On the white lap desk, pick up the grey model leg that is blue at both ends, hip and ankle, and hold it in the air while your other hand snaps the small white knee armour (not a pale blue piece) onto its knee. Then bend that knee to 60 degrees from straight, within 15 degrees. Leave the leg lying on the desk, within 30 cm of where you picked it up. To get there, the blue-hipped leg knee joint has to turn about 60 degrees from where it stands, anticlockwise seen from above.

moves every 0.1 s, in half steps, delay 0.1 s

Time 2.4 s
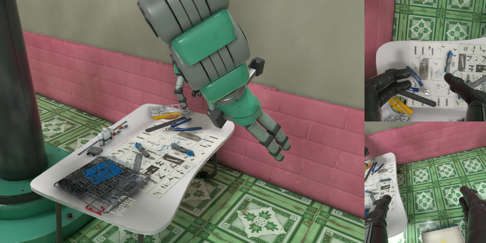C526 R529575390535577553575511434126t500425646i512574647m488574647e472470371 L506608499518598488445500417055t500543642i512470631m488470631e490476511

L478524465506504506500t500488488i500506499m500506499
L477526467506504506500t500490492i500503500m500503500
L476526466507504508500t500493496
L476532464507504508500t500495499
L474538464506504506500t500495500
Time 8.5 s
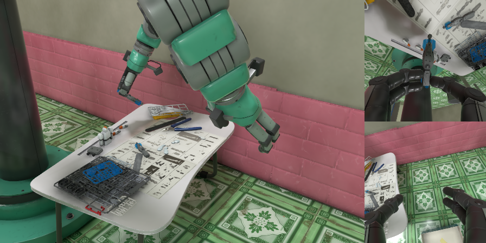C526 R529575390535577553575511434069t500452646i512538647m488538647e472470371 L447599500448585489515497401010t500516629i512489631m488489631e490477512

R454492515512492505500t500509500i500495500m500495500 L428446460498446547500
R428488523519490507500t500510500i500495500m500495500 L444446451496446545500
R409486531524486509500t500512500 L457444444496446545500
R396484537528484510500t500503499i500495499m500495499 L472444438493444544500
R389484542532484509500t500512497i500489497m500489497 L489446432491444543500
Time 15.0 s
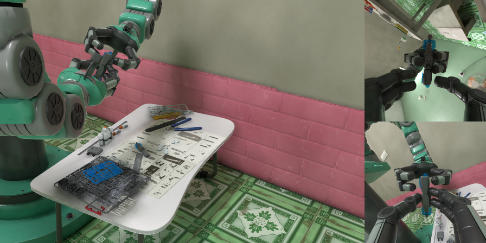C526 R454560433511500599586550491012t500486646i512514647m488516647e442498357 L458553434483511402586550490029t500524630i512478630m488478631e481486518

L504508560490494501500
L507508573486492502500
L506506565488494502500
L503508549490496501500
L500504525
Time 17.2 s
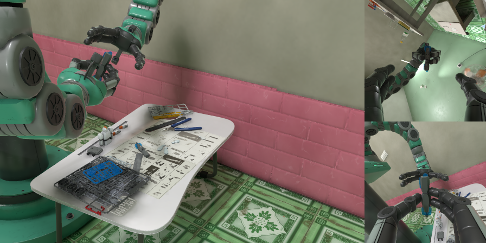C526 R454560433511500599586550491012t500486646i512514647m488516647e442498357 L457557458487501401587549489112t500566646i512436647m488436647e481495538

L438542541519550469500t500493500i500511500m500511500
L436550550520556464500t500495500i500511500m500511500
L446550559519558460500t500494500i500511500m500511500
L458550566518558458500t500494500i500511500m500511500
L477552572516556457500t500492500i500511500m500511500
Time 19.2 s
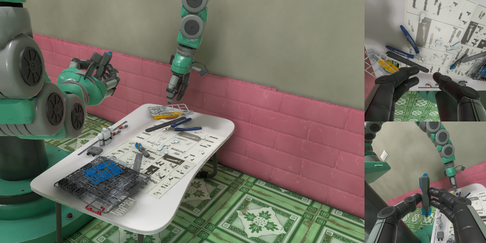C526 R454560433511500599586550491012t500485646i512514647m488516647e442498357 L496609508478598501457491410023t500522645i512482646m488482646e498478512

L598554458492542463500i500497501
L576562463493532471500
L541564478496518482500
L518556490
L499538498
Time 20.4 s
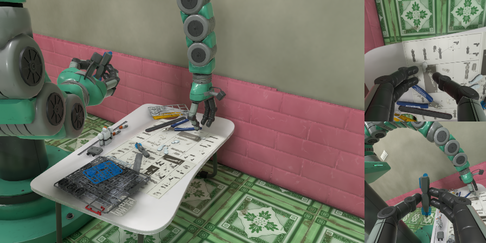C526 R454560433511500599586550491012t500485646i512514647m488516647e442498357 L516627500502600499433501426025t500522645i512480647m488480646e496498507

hold
hold
hold
L500516500500498500500
L500530500500494500500
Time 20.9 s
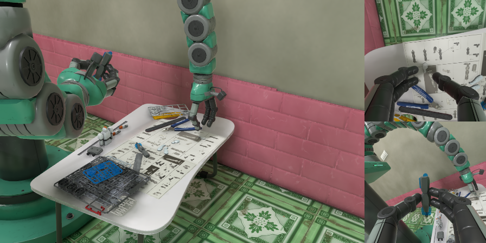C526 R454560433511500599586550491012t500485646i512514647m488516647e442498357 L516628500502600499433501426025t500522645i512480647m488480646e496498507

L498534501500494500500
L496532501500496500500
L500524500499496498500
L502514499
L500512500
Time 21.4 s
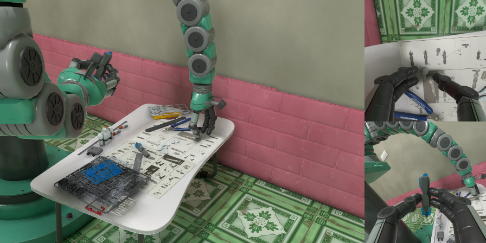C526 R454560433511500599586550491012t500485646i512514647m488516647e442498357 L516635500502600499436501423025t500522645i512480647m488480646e494506507

L500512500500498500500
L498508501
hold
hold
L498500501
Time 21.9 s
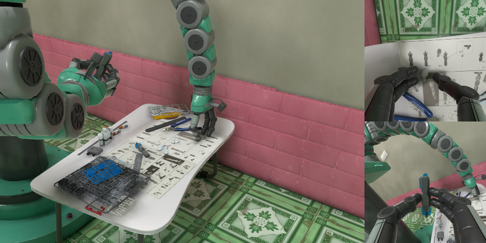C526 R454560433511500599586550491012t500485646i512514647m488516647e442498357 L517637499502600499437501423025t500522645i512479647m488480646e493508507

L498498501
L498498501
hold
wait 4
L499500503
hold
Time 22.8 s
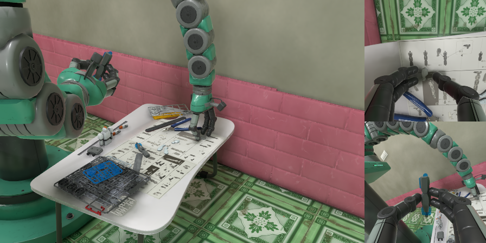C526 R454560433511500599586550491012t500485646i512514647m488516647e442498357 L516636500502600499437501423025t500522645i512479647m488480646e493508507

hold
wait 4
Lt500495500i500505500m500504500
hold
L499502503t500495500i500505500
Lt500495500i500505500m500504500
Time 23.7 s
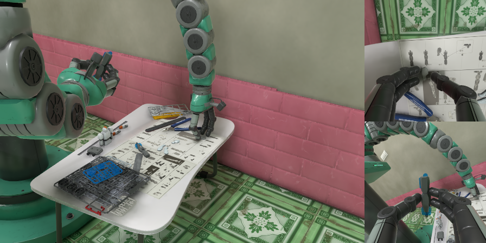C526 R454560433511500599586550491012t500485646i512514647m488516647e442498357 L516637500502600499437501423017t500517645i512484647m488483646e493508507

L500500500t500495500i500505500m500504500
Lt500495500i500505500
Lt500495500i500506500m500504500
Lt500495500i500506499m500504500
Lt500495500i500506499m500504500
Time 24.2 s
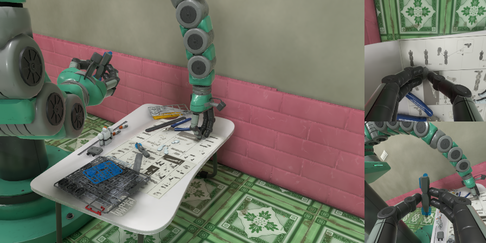C526 R454560433511500599586550491012t500485646i512514647m488516647e442498357 L516637500502600499437501423005t500511645i512490647m488488646e493508507

Lt500495500i500505500m500504500
Lt500501500i500500501m500504500
Lt500495497i500504498m500503499
hold
Lt500493498i500505498m500504499
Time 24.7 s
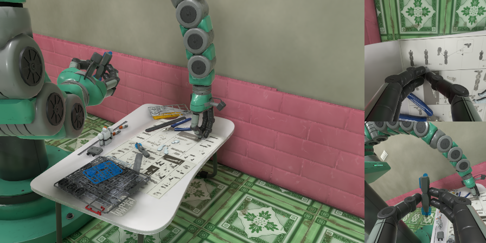C526 R454560433511500599586550491012t500485646i512514647m488516647e442498357 L516636500502600499437501423000t500507645i512493647m488492646e493507507

Lt500494498i500506498m500503499
Lt500493498m500504499
Lt500493497i500507497m500505498
L500494500t500492497i500508497
L500480500
L502468499t500490496i500509496m500506497
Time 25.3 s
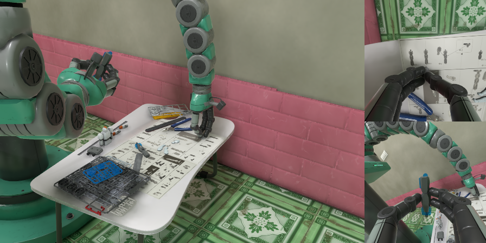C526 R454560433511500599586550491012t500485646i512514647m488516647e442498357 L516635500502600499437501423000t500506645i512493647m488493646e494507507

L504464499
L500474500t500489494i500511495m500508496
L498490501
L500498500t500488493i500512494m500509496
hold
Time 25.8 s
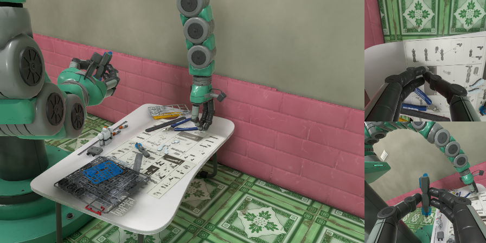C526 R454560433511500599586550491012t500485646i512514647m488516647e442498357 L516629500503600499437501423000t500506645i512493647m488493646e495499506

Lt500486492i500513494m500510495
L498488501
L496464501t500484491i500514493m500511494
L481446506500492506500
L450442516501478516500t500483490i500515492m500512494
L417448524503466528500
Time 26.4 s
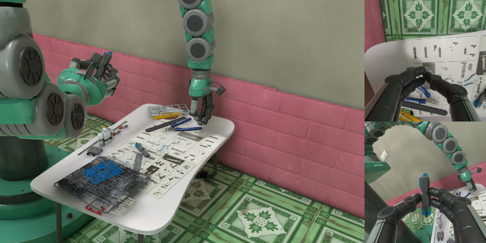C526 R454560433511500599586550491012t500485646i512514647m488516647e442498357 L512621501500600499440499420000t500506645i512493647m488493646e496489507

L400450522501456537500t500481489i500517491m500514493
L385454520501450544500
L382454511502448546500t500480488i500518491m500515493
L382452498503448547500
L386452486501448548500t500478487i500519490m500516492
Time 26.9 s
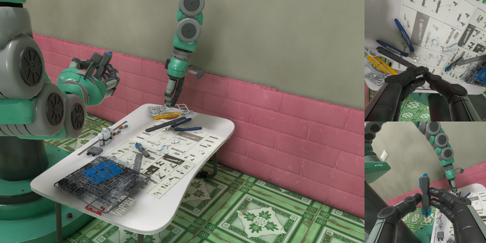C526 R454560433511500599586550491012t500485646i512514647m488516647e442498357 L483608506468594493482487403000t500506645i512493647m488493646e497479514

L394452477499446549500
L402454469499446549500t500477486i500520489m500517491
L409452458497448549500
L421452450496448547500
L436452443494448548500
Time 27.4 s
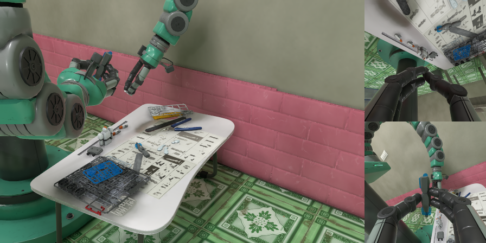C526 R454560433511500599586550491012t500485646i512514647m488516647e442498357 L458596498443577472530488405000t500506645i512493647m488493646e496478521

L448450437492446549500
L466452433492446549500
L480452431490446547500
L497450432487448546500
L514450432487448544500
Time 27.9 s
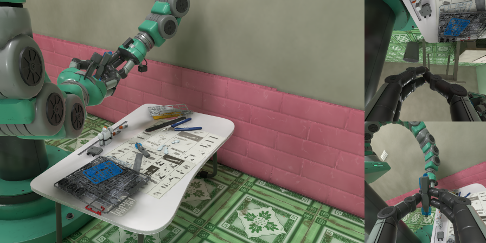C526 R454560433511500599586550491012t500485646i512514647m488516647e442498357 L445582480437549439572507431000t500506645i512493647m488493646e493485529

L532450435485446545500
L544448442482444543500
L559450449480444542500
L573450458478446543500
L573454458480450536500
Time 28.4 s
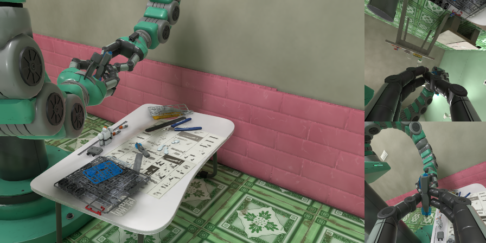C526 R454560433511500599586550491012t500485646i512514647m488516647e442498357 L454567463462518409589533469000t500506645i512493647m488493646e489492535

L564460450482458529500
L542474442487472519500
L517486440
L500496454
L499500477498498501500
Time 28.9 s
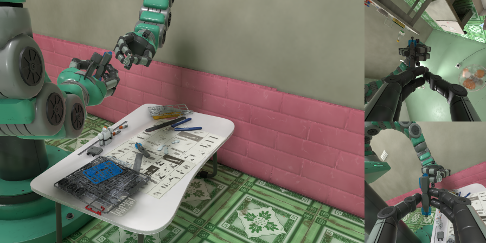C526 R454560433511500599586550491012t500485646i512514647m488516647e442498357 L468558449488501401586550490000t500506645i512493647m488493646e485496529

hold
hold
hold
L480498498499500492500
L463498497498500486500
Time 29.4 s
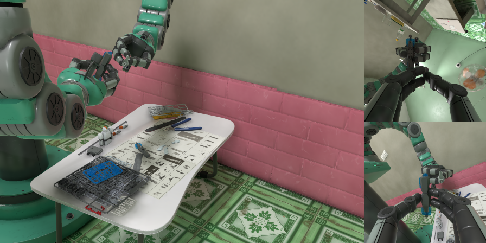C526 R454560433511500599586550491012t500485646i512514647m488516647e442498357 L468558446489500401586550491000t500506645i512492647m488493646e484496526

L454496494498500482500
L457496491498500482500
L470498486
L487500485499500496500
L495500491
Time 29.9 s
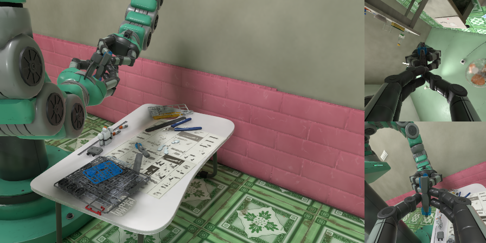C526 R454560433511500599586550491012t500485646i512514647m488516647e442498357 L458557444490500401592538490000t500506645i512492647m488493646e481497524

hold
hold
Rt500508497i500494498m500491497 L501500496
Rt500514495i500490496m500487495 L500500494
Rt500519492i500486494m500484493 L499500492
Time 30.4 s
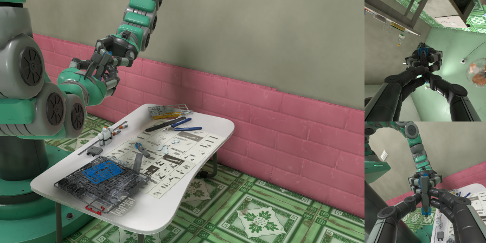C526 R454560433511500599586550491012t500485646i512513646m488516647e442498357 L458557442490500401592537490000t500506645i512492647m488493646e480497522

Rm500484493 L498500492
Ri500486494m500483493
Rt500519491i500485494m500482493 L499500498
Rt500518491i500486494m500483493
hold
